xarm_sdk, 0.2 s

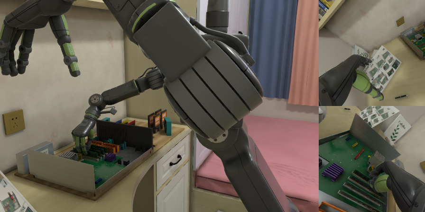R 559 -124 50, 1 8 -100, 16 98 8, 0, tips 16 43 123, 23 55 125, 7 55 125, -10 43 56, -22 42 51. L 280 430 474, 1 -2 -100, -100 0 -1, 96, tips 15 12 123, 21 -106 124, 4 -106 125, -13 -107 122, -28 -104 102. Base. Camera -53 852 531, 27 -93 -25, -96 -28 -1
right.set_servo_cartesian([559.2, -124.4, 50.1, 175.7, -0.3, 170.5])
right.set_gripper_position(0)
right.move_thumb(15.7, 43.0, 123.0)
right.move_index(23.4, 55.3, 124.9)
right.move_middle(6.6, 55.1, 124.7)
right.move_ring(-10.0, 43.2, 56.1)
right.move_little(-21.8, 41.9, 51.2)
left.set_servo_cartesian([279.8, 430.4, 473.8, -179.7, -1.0, -89.9])
left.set_gripper_position(850)
left.move_thumb(15.1, 12.0, 123.1)
left.move_index(21.1, -105.7, 124.2)
left.move_middle(4.0, -106.2, 125.3)
left.move_ring(-12.5, -106.9, 121.5)
left.move_little(-28.1, -104.4, 102.2)
base.move(0.0, 0.0, 0.0)

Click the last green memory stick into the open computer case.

right.set_servo_cartesian([554.9, -128.1, 30.4, 177.1, -0.8, 170.5])
right.move_thumb(24.8, 92.9, 82.1)
right.move_index(17.4, 26.3, 108.0)
right.move_middle(3.7, 26.9, 105.2)
right.move_ring(-10.9, 42.5, 56.5)
right.move_little(-21.4, 41.9, 51.2)
left.set_servo_cartesian([281.6, 429.5, 473.9, -179.9, -0.9, -89.9])
base.move(0.1, -0.1, 0.0)
